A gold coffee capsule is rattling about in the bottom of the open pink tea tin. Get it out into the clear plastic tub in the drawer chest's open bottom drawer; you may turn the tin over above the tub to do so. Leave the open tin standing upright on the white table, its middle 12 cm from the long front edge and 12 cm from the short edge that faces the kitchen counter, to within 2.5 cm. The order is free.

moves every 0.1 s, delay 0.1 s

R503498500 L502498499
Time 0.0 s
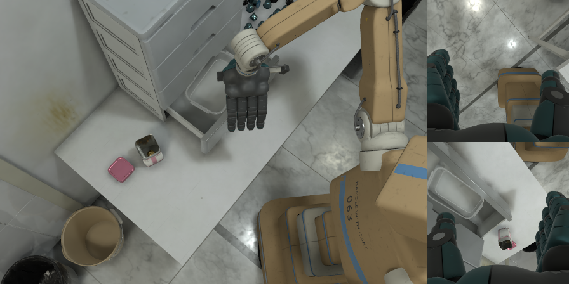C572 R523781381500600500509500400157t500404681i543593684m514593684r486593684l457593684e599693411 L467837211500600500490500599156t500597680i543407683m514407683r486407683l457407683e547797208

hold
R503499501500500501500
R502501502499499502500 L501499499
R500502502
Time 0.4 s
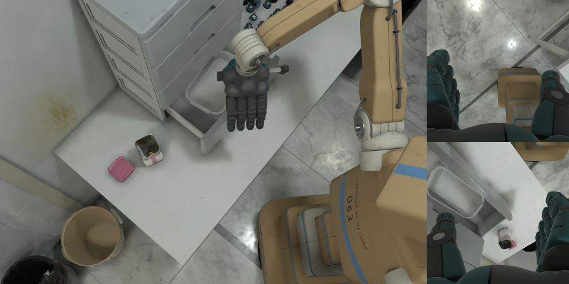C572 R522781382499600499509499400157t500404681i543593684m514593684r486593684l457593684e599694411 L467837210500600500490500599156t500597680i543407683m514407683r486407683l457407683e547797208

R499503503498498502500
R497504502498498504500
R495507503497498505500
R494508503497497505500 L502498500
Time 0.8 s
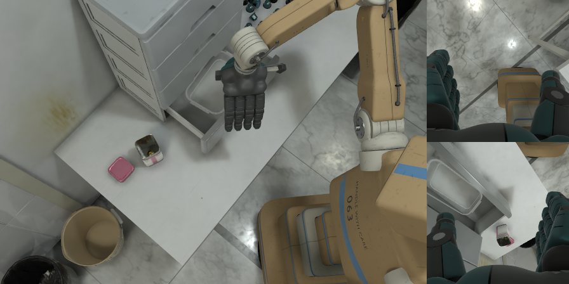C572 R520783382495600496512497401157t500404681i543593684m514593684r486593684l457593684e599700417 L467837211500600500490500599156t500597680i543407683m514407683r486407683l457407683e547797208

R493509502497497506500
R491510500496497507500
R489512499496496508500e496537518
R488513498496496508500e495541517
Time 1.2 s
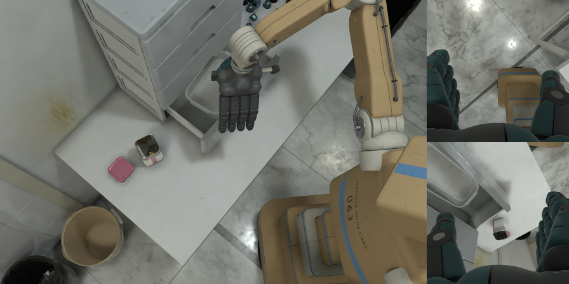C572 R514789382487599490517492402157t500404681i543593684m514593684r486593684l457593684e598713424 L467837211500600500490500599156t500597680i543407683m514407683r486407683l457407683e547797208

R487512494495497509500e494546514
R485512491495497509500e492550514
R483512489495497510500
R482511486495498510500
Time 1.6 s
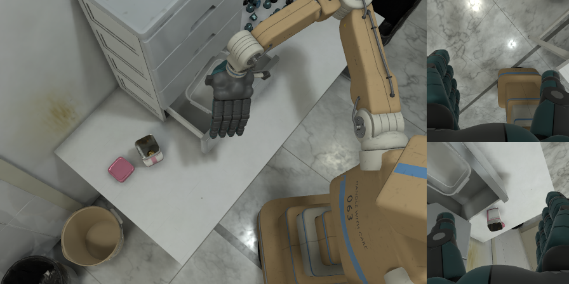C572 R505795379476595481523487404157t500404681i543593684m514593684r486593684l457593684e595730430 L467837211500600500490500599156t500597680i543407683m514407683r486407683l457407683e547797208

R481509484494498510500
R480508482494498510500
R480507480495499509500
R481505478495499509500
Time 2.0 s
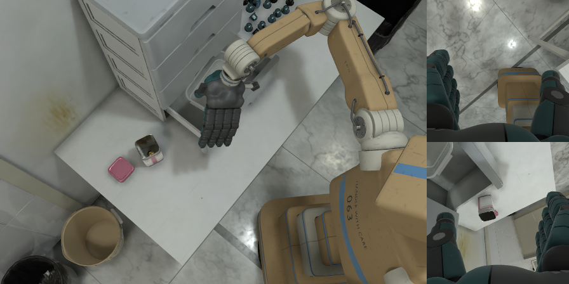C572 R496800371464589473528482406157t500404681i543593684m514593684r486593684l457593684e591750432 L467837211500600500490500599156t500597680i543407683m514407683r486407683l457407683e547797208

R482504478495499508500
R484502478495500507500
R486501479495500507500
R488500481496500506500
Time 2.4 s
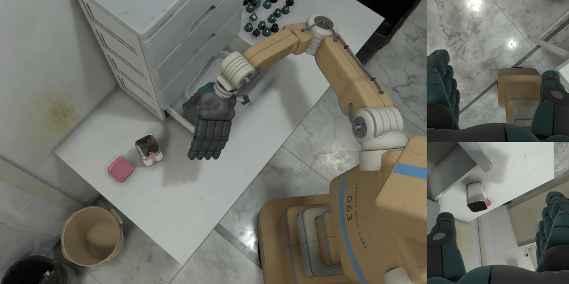C572 R487802361455583466531478407157t500404681i543593684m514593684r486593684l457593684e584771428 L467837211500600500490500599156t500597680i543407683m514407683r486407683l457407683e547797208

R490498483497500505500
R492498486497500505500
R494498489497500504500
R497498492
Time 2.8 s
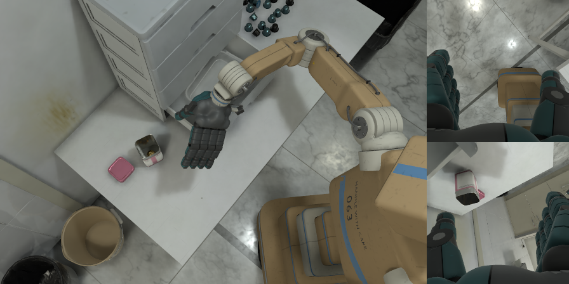C572 R482803355450577462532476408157t500404681i543593684m514593684r486593684l457593684e579781423 L467837211500600500490500599156t500597680i543407683m514407683r486407683l457407683e547797208

R499497496
R501498499500500501500
R502498499
hold
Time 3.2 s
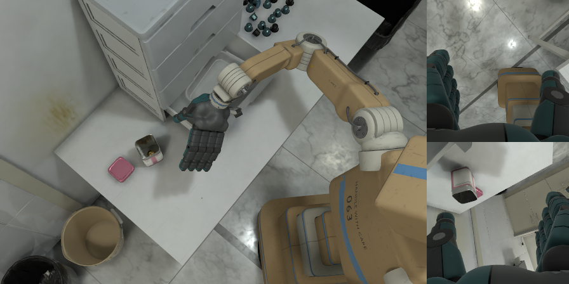C572 R481803353449576461533475409157t500404681i543593684m514593684r486593684l457593684e578784422 L467837211500600500490500599156t500597680i543407683m514407683r486407683l457407683e547797208

hold
R501498500
hold
R498497500498499503500t500506500i500494500m500494500r500494500l500494500
R492497499496499507500t500511500i500489500m500489500r500489500l500489500
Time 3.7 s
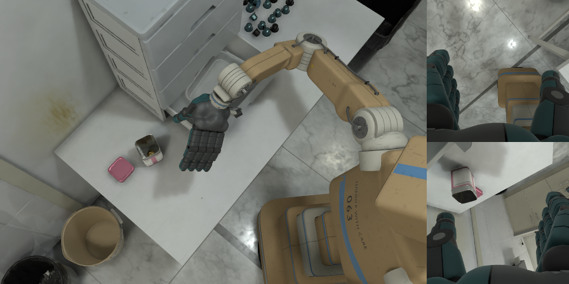C572 R481803353449576461533475409157t500404681i543593684m514593684r486593684l457593684e578784422 L467837211500600500490500599156t500597680i543407683m514407683r486407683l457407683e547797208

R486497499494498512500t500511500i500489500m500489500r500489500l500489500
R483496498492497515500t500510499i500489500m500489500r500489500l500489500
R482495498491497517500t500509499i500489500m500489500r500489500l500489500
R483495498490498518500t500510499i500496499m500496499r500496499l500496499
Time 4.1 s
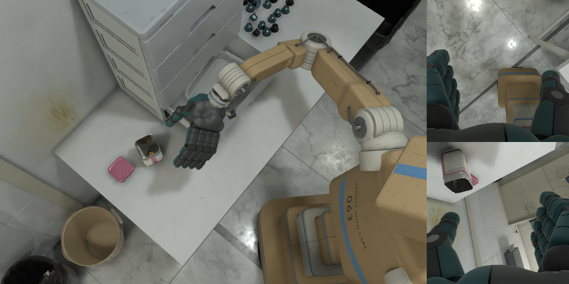C572 R475802352439564453539473412140t500415681i543581684m514581684r486581684l457581684e583785423 L467837211500600500490500599156t500597680i543407683m514407683r486407683l457407683e547797208

R486494499490499518500t500503499i500497499m500497499r500497499l500497499
R487494500491500518500t500504500i500497500m500497500r500497500l500497500
R488493501491501518500i500498500m500498500r500498500l500498500
R490493501491502518500t500512502i500494501m500494501r500494501l500494501
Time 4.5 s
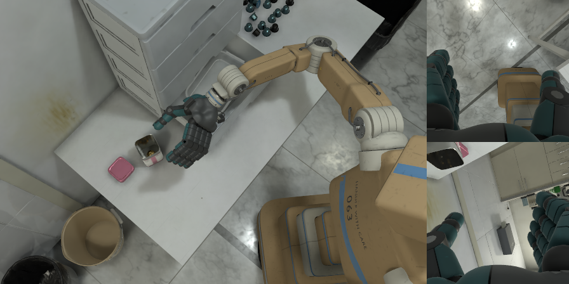C572 R467800352427540444548472417127t500422681i543575683m514575683r486575683l457575683e589792422 L467837211500600500490500599156t500597680i543407683m514407683r486407683l457407683e547797208

R491493501492503518500t500502500i500499500m500499500r500499500l500499500
R492492500492504518500t500509501i500496500m500496500r500496500l500496500
R493492500492506518500t500497499i500501500m500501500r500501500l500501500
R493491500492507517500
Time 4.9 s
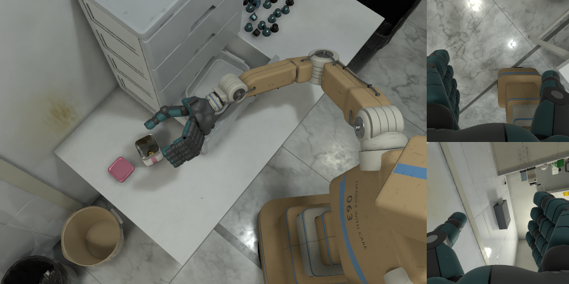C572 R463797352418512444552475419118t500428681i543571684m514571684r486571684l457571684e594803416 L467837211500600500490500599156t500597680i543407683m514407683r486407683l457407683e547797208

R493492499492509516500
R493493498493511515500
R494496499494512513500
R495498499495511509500
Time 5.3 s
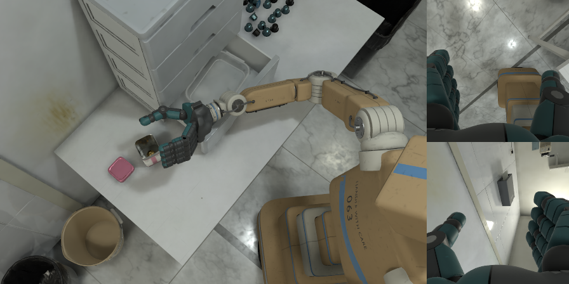C572 R459795352412486455547477415121t500426681i543572684m514572684r486572684l457572684e596818404 L467837211500600500490500599156t500597680i543407683m514407683r486407683l457407683e547797208

R496499499495510507500
R495501499495512506500
R493506499495515505500
R492510498496517502500
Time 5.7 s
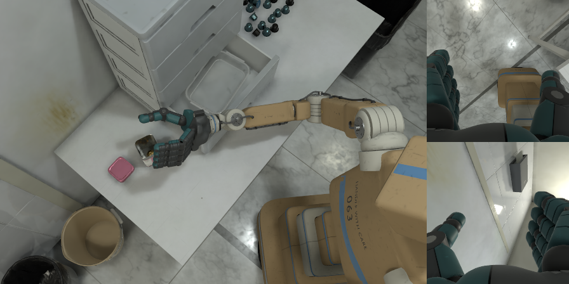C572 R456795352408473472535475410122t500425681i543572684m514572684r486572684l457572684e596828389 L467837211500600500490500599156t500597680i543407683m514407683r486407683l457407683e547797208

R493513498497516499500
R494515498497515496500
R494519498498515493500
R494523497498516490500
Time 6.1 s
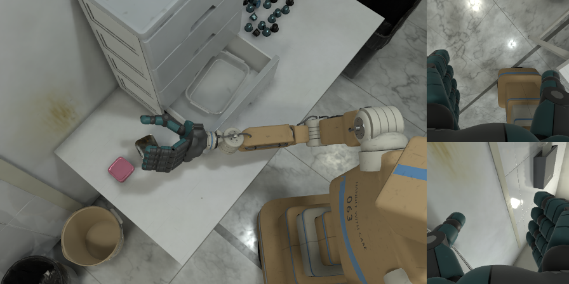C572 R452801352404472496513470405122t500425681i543572684m514572684r486572684l457572684e596836369 L467837211500600500490500599156t500597680i543407683m514407683r486407683l457407683e547797208

R495525496499515488500
R497525496499513486500
R498525497499512485500
R500524498499511484500
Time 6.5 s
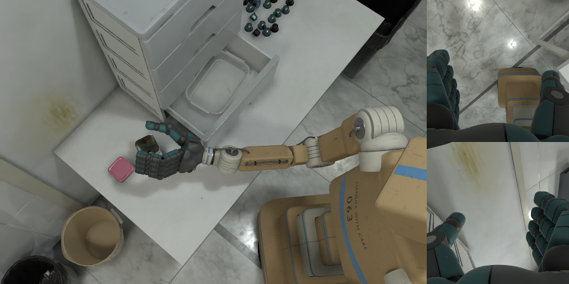C572 R450813351402489517487469406122t500425681i543572684m514572684r486572684l457572684e594839352 L467837210500600500490500599156t500597680i543407683m514407683r486407683l457407683e547797208

R501523499499510483500
R503524499499509483500
R505523499499509483500
R506523500499509482500
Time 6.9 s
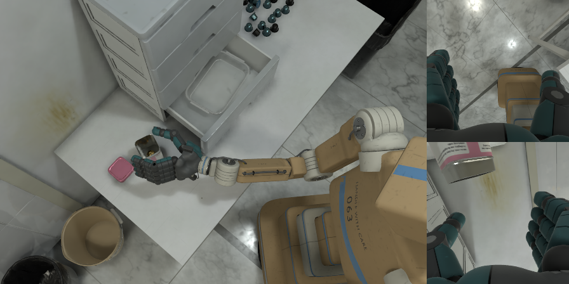C572 R450824350406513532466475409122t500425681i543572684m514572684r486572684l457572684e591838342 L467837210500600500490500599156t500597680i543407683m514407683r486407683l457407683e547797208

R506521500499508482500
R507521500498507482500
R508518500498506484500
R508515500499506486500
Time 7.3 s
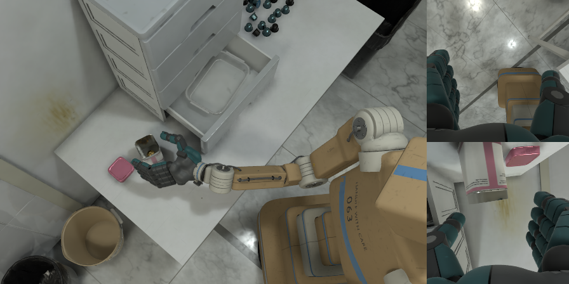C572 R453835350417537542450486415122t500425681i543572684m514572684r486572684l457572684e585836336 L467837210500600500490500599156t500597680i543407683m514407683r486407683l457407683e547797208

R506512499499505488500
R504508499499504491500
R503504500499502495500
hold
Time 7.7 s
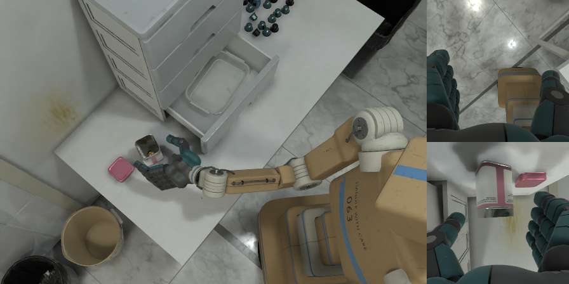C572 R455841349429551547442495418122t500425681i543572684m514572684r486572684l457572684e579834334 L467837210500600500490500599156t500597680i543407683m514407683r486407683l457407683e547797208

R502499501500500499500
hold
hold
hold
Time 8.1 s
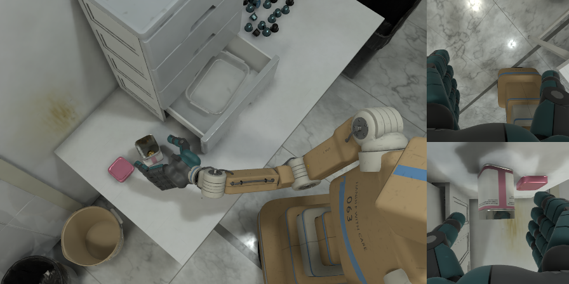C572 R456842350430553548442496419122t500425681i543572684m514572684r486572684l457572684e579834334 L467837210500600500490500599156t500597680i543407683m514407683r486407683l457407683e547797208

hold
hold
R502497500
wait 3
R496503504501501501500t500504500i500496500m500496500r500496500l500496500
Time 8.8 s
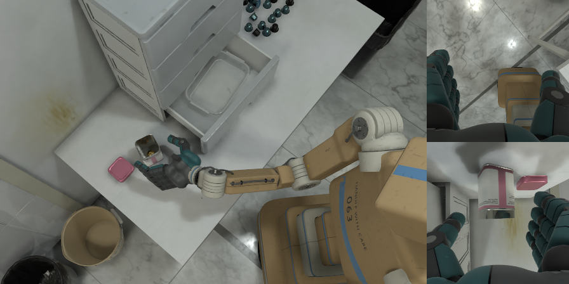C572 R456842350430553548442496419122t500425681i543572684m514572684r486572684l457572684e579834334 L467837210500600500490500599156t500597680i543407683m514407683r486407683l457407683e547797208

R491507508502502502500t500510500i500490500m500490500r500490500l500490500
R487512512503503503500t500511500i500489500m500489500r500489500l500489500
R485514514504504503500t500511500i500489500m500489500r500489500l500489500
R484515515505504503500t500511500i500489500m500489500r500489500l500489500
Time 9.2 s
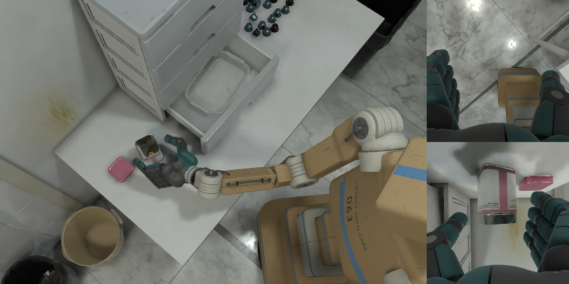C572 R452845352430550551440497420108t500431681i543565684m514565684r486565684l457565684e577833336 L467837210500600500490500599156t500597680i543407683m514407683r486407683l457407683e547797208

R485514514505503503500t500511500i500489500m500489500r500489500l500489500
R487512512503502503500t500511500i500489500m500489500r500489500l500489500
R490509510502502502500t500511500i500489500m500489500r500489500l500489500
R494505506t500512500i500495500m500495500r500495500l500495500
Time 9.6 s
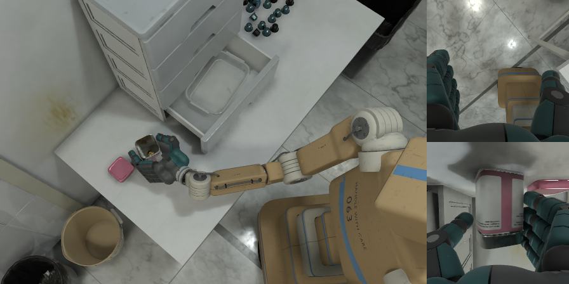C572 R445852358431543558435500424085t500442681i543552684m514552684r486552684l457552684e571831339 L467837210500600500490500599156t500597680i543407683m514407683r486407683l457407683e547797208

R497503504t500500499i500501500m500495500r500495500l500495500
Rt500502499i500499499m500499499r500499499l500499499
Rt500508499i500495499m500496499r500496499l500496499
R501499501t500517498i500493499m500493499r500493499l500493499 L501498500
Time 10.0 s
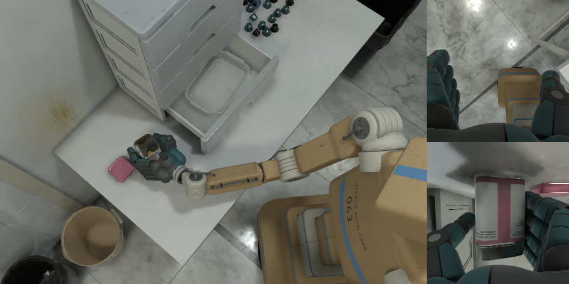C572 R443854360431542559435500424076t500446680i543547684m514547684r486547684l457547684e569830340 L467837210500600500490500599156t500597680i543407683m514407683r486407683l457407683e547797208

Rt500519498i500493499m500493499r500493499l500493499
Rt500519497i500490499m500491499r500491499l500491499
Ri500489499m500490499r500490499l500490499
Rm500489499
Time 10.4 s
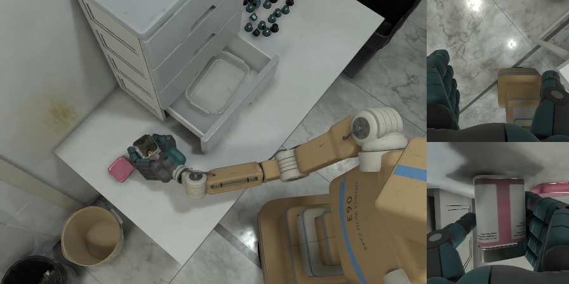C572 R442854360431542559435499424070t500450680i543546683m514546683r486546683l457546683e569830340 L467837210500600500490500599156t500597680i543407683m514407683r486407683l457407683e547797208

Rm500490499
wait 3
R504494501502500499500
R506488502504500497500
R508479502505500496500
R511471502506499495500
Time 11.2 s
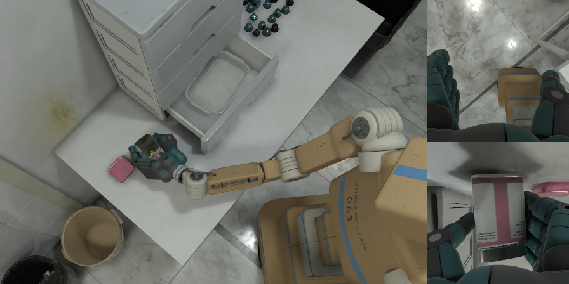C572 R444853361432542560435503424068t500450680i543544683m514544683r486544683l457544683e569830340 L467837210500600500490500599156t500597680i543407683m514407683r486407683l457407683e547797208

R515463504508499493500t500518498i500491499m500491499r500492499l500491499
R518458506510500492500
R520454508511499491500t500516498i500492499m500492499l500493499
R522454510512499490500t500515498i500493499r500493499
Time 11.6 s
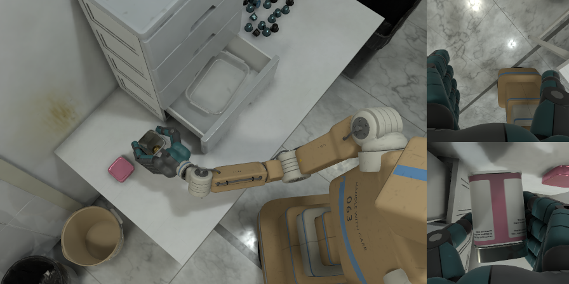C572 R449839363435542564437518424066t500451680i543543683m514543683r486543683l457543683e571831339 L467837210500600500490500599156t500597680i543407683m514407683r486407683l457407683e547797208

R525455514512499490500m500493499r500494499
R528458517511499489500t500514499
R531463522511498488500l500494499
R533468526512498487500
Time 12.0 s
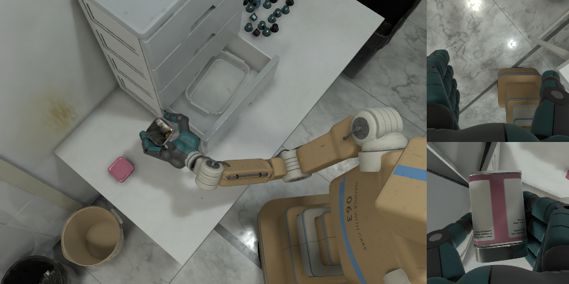C572 R460820369439540568444540427066t500451680i543543683m514543683r486543683l457543683e571831341 L467837210500600500490500599156t500597680i543407683m514407683r486407683l457407683e547797208

R535475530512498486500
R535481532511498486500
R536488535510498486500
R536494537510498486500
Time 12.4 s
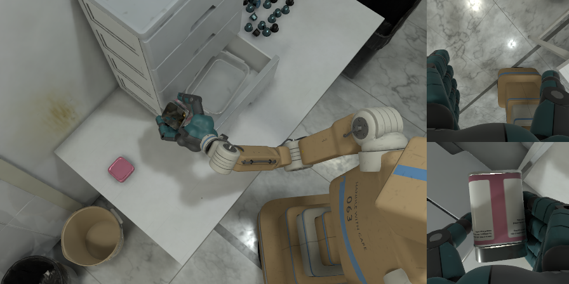C572 R474810381444541572458561433066t500451680i543543683m514543683r486543683l457543683e574832351 L467837210500600500490500599156t500597680i543407683m514407683r486407683l457407683e547797208

R535499538510498486500
R534501538510498485500
R533503537509497485500
R531504535509497485500
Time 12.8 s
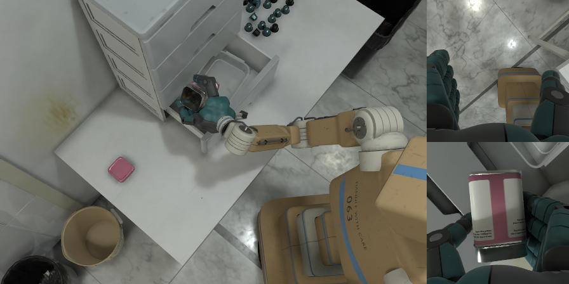C572 R488810398449541576476578442066t500451680i543543683m514543683r486543683l457543683e583832372 L467837211500600500490500599156t500597680i543407683m514407683r486407683l457407683e547797208

R529504533509497484500
R526503530508497485500
R523501526507497486500
R519501521506497487500
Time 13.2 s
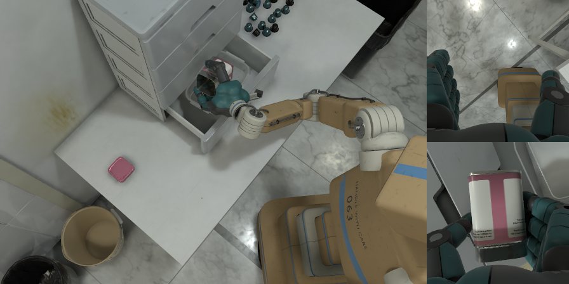C572 R500812413454542578498588452066t500451680i543543683m514543683r486543683l457543683e595824395 L467837211500600500490500599156t500597680i543407683m514407683r486407683l457407683e547797208

R515500516505498490500
R511499511504499493500
R506498505502500496500
hold
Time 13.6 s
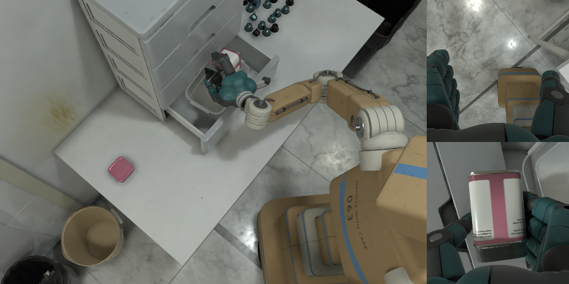C572 R507813421457542580513590459066t500451680i543543683m514543683r486543683l457543683e601816407 L467837211500600500490500599156t500597680i543407683m514407683r486407683l457407683e547797208

hold
hold
hold
hold
R502497499
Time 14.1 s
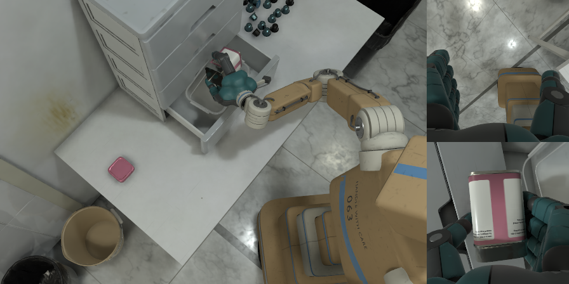C572 R507814421458543580514590459066t500451680i543543683m514543683r486543683l457543683e601815407 L467837211500600500490500599156t500597680i543407683m514407683r486407683l457407683e547797208

hold
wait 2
R508499507502500498500
R515501515503500495500
R523502523504500491500
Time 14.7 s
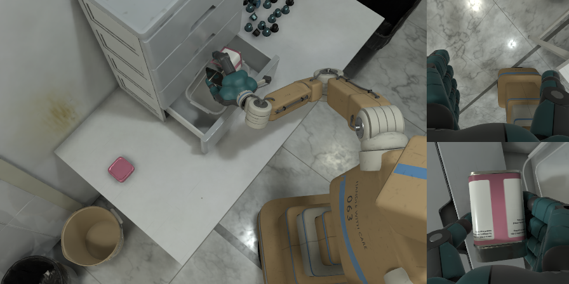C572 R508814422458542581515591460066t500451680i543543683m514543683r486543683l457543683e602814409 L467837211500600500490500599156t500597680i543407683m514407683r486407683l457407683e547797208

R528500528506500489500
R528497528508499487500
R524494524509499485500
R517493519510499485500
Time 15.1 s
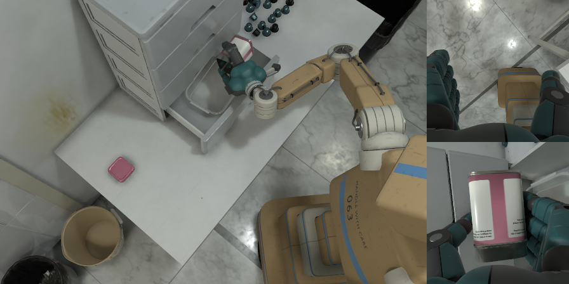C572 R518815434464540584529591469066t500451680i543543683m514543683r486543683l457543683e611797422 L467837211500600500490500599156t500597680i543407683m514407683r486407683l457407683e547797208

R512493514511499486500
R509494510512498486500
R508494508511498486500
R507494507510498487500
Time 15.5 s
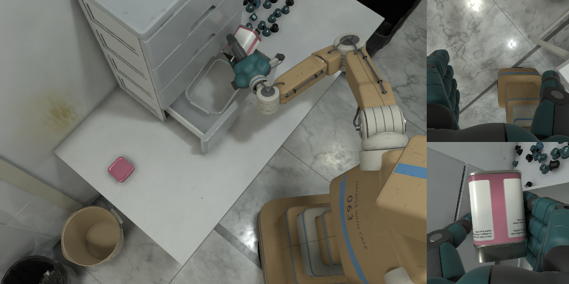C572 R524813441469533589549586485066t500451680i543543683m514543683r486543683l457543683e615793425 L467837211500600500490500599156t500597680i543407683m514407683r486407683l457407683e547797208

R507493506510498487500
R506494504509498489500
R505495502507499491500
R504496501505499493500
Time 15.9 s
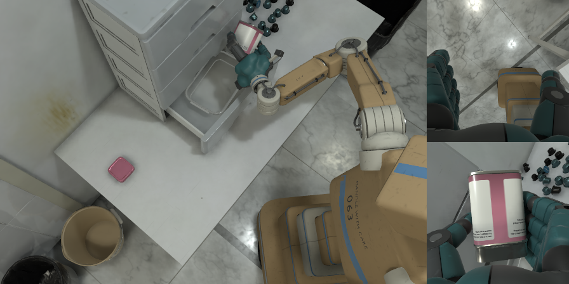C572 R526811444472526592565576499066t500451680i543543683m514543683r486543683l457543683e617795424 L467837211500600500490500599156t500597680i543407683m514407683r486407683l457407683e547797208

R503496501503499495500
hold
R502497500501500500500
hold
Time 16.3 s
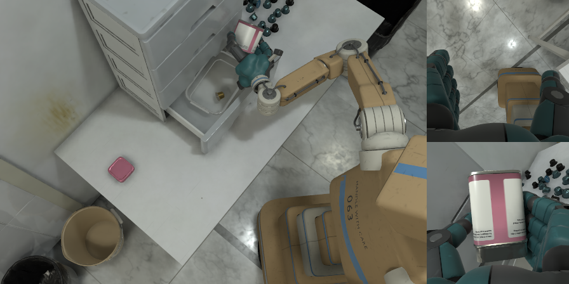C572 R527810445473523593571570503066t500451680i543543683m514543683r486543683l457543683e617796423 L467837211500600500490500599156t500597680i543407683m514407683r486407683l457407683e547797208

R501498499
hold
hold
hold
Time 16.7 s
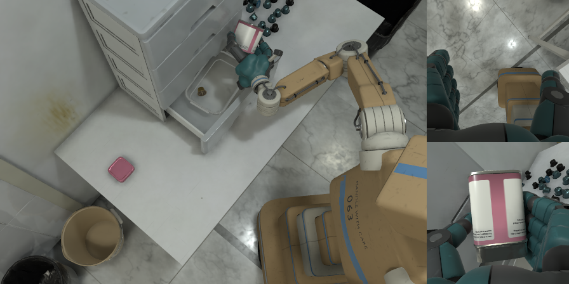C572 R527810445473523593571571504066t500451680i543543683m514543683r486543683l457543683e617797422 L467837211500600500490500599156t500597680i543407683m514407683r486407683l457407683e547797208

hold
hold
hold
hold
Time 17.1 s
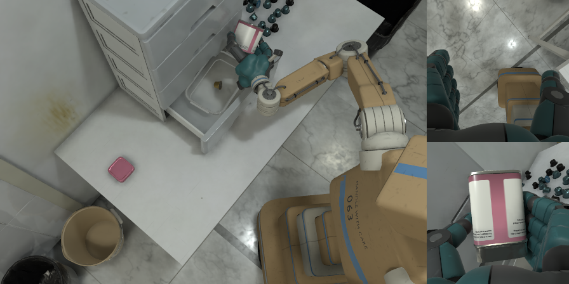C572 R527810445473523593571571503066t500451680i543543683m514543683r486543683l457543683e617797422 L467837211500600500490500599156t500597680i543407683m514407683r486407683l457407683e547797208

hold
hold
hold
hold
